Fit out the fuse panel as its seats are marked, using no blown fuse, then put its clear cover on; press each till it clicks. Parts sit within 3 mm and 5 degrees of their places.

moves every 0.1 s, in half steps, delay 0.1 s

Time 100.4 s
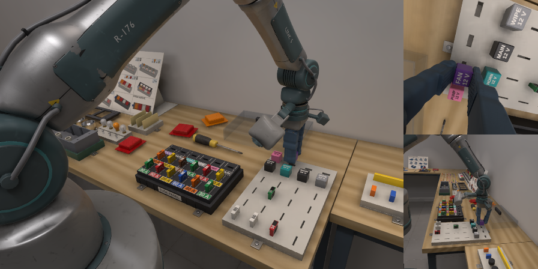C529 R554617412499600498443497418025e502484370

R422448521498500501500
R393472529
R378490533
R374498534
R374500534
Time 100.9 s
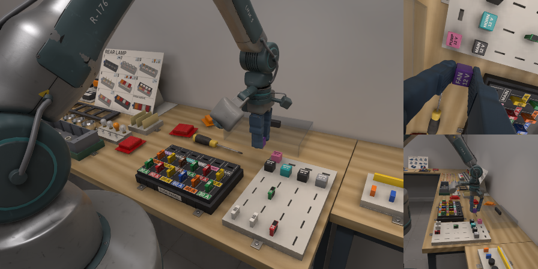C529 R526610420499600497443497418025e486473374

R374502534500500503500
R373502535
R371502534
R372502534500500503500
R374502535
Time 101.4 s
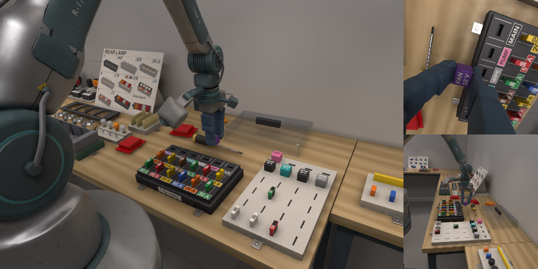C529 R493611430499600496443496418025e469469382

R385502532
R396504527
R412506522500500503500
R431508518
R458510511
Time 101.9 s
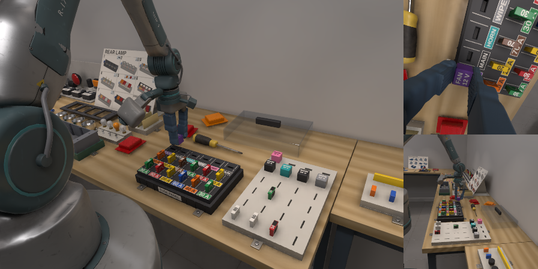C529 R467613437498600495443495418025e455469387

R479512506
hold
R497500500
hold
hold
R500498497
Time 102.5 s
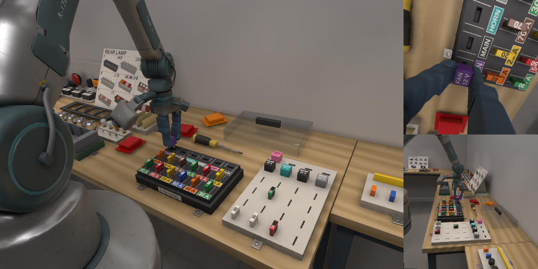C529 R464614438497600495443495418025e453471389

hold
R502498496
R502498496
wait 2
R500502500
R500508500
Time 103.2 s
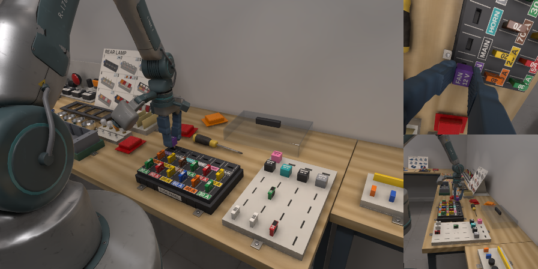C529 R464615438497600495443495418025e454471389

R499512498
R500512497
R500516497
R500522497
R499530496
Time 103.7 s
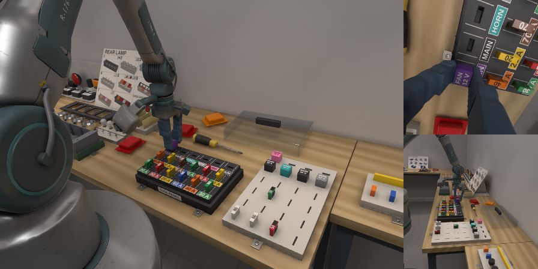C529 R465618438498600496443496418024e454473391

R499540496
R499536496
R499530496
R499516496
R499500496
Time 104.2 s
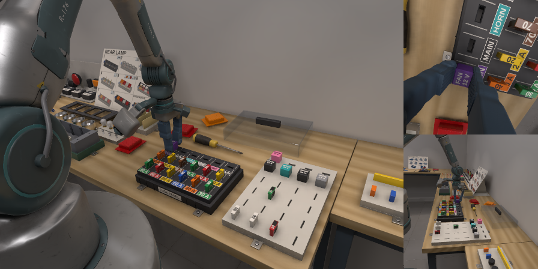C529 R465619438499600498443497418024e454474391

R499496496
hold
hold
R499498496498500501510
R499498496498500501508
hold
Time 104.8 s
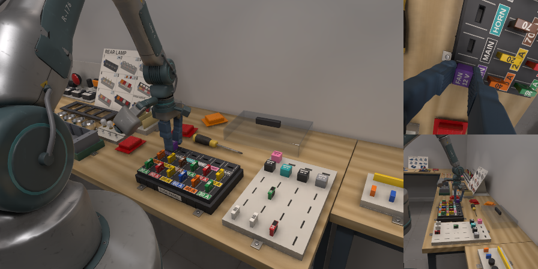C529 R465619438497600496444495418034e455473391

R499496498
R499486498
R498470497
R507462490
R525464484
